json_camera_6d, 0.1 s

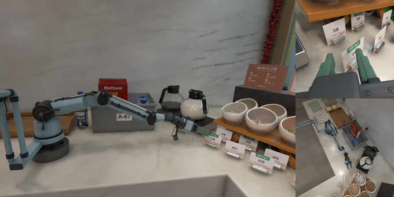R 303 181 883, 92 39 10, 13 -3 -99, 44. Camera 1362, 3 -97 -26
{"arm": {"position": [0.303, 0.181, 0.883], "rotation": [0.380, -0.922, 0.076, 0.125, -0.030, -0.992], "gripper": 0.044}}

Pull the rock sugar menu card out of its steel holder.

{"arm": {"position": [0.309, 0.188, 0.885], "rotation": [0.380, -0.922, 0.075, 0.125, -0.030, -0.992], "gripper": 0.044}}
